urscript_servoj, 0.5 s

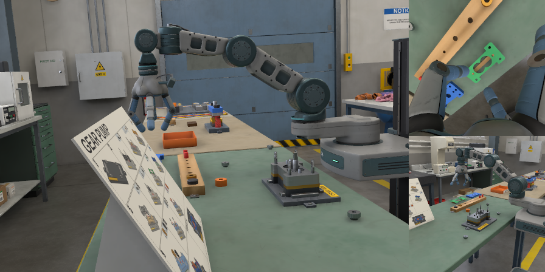R joints 0 -1 48 40 -4 92 4, 730 6 1016, 0 0 -100, 100 0 0, 47, tips 0 -33 157, 124 0 138, 0 33 157, -124 0 139. Torso joints 570. Base. Camera 680 1275 1177, -8 -98 -16, -99 10 -6
servoj([0.0068, -0.0132, 0.8317, 0.6995, -0.0653, 1.6117, 0.0758])
rq_move(181)
set_thumb([0.000, -0.033, 0.157])
set_index([0.124, 0.000, 0.138])
set_middle([0.000, 0.033, 0.157])
set_ring([-0.124, 0.000, 0.139])
set_torso([0.570])
set_base([0.000, 0.000, 0.0000])

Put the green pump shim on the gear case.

servoj([0.0064, -0.0134, 0.8416, 0.6846, -0.0591, 1.6176, 0.0703])
rq_move(180)
set_ring([-0.123, 0.000, 0.139])
set_base([0.031, 0.000, 0.0103])
